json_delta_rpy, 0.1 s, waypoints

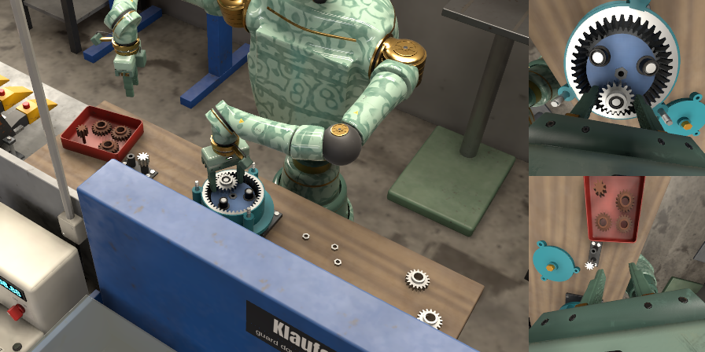R 333 -400 222, 0 1 -100, -88 -47 -1, 42. L 406 -38 122, 0 2 -100, 85 -53 -1, 63. Base. Camera 1424 693 1404, -60 -37 -71, -54 84 3

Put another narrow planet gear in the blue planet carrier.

{"right": {"position": {"x": 0.0, "y": -0.1, "z": 0.0}, "rotation": {"roll": -0.4, "pitch": -0.1, "yaw": 0.0}}, "left": {"position": {"x": -0.8, "y": 4.4, "z": 27.0}, "rotation": {"roll": 0.1, "pitch": 0.0, "yaw": 0.1}}, "base": {"forward": 0.0, "left": 0.2, "turn_left": 0.0}}
